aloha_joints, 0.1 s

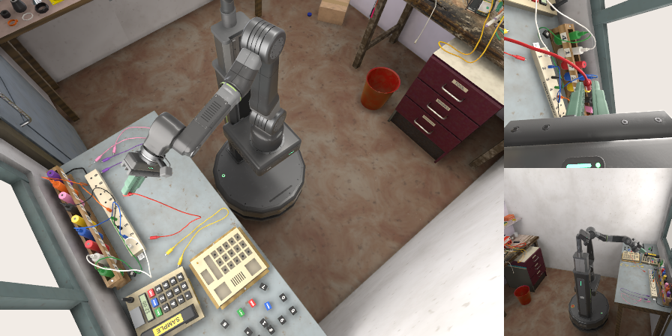R joints 73 12 83 -16 30 -62, 136 -582 301, 11 -82 -56, -8 -57 82, 10. Torso joints 281. Base. Camera 617 -469 1155, -34 23 -91, 60 80 -2
[1.281, 0.210, 1.455, -0.272, 0.522, -1.088, 0.09, 0.281, 0.000, 0.000, 0.000]

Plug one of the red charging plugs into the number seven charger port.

[1.411, 0.219, 1.439, -0.101, 0.536, -0.996, 0.00, 0.281, 0.000, 0.000, 0.000]
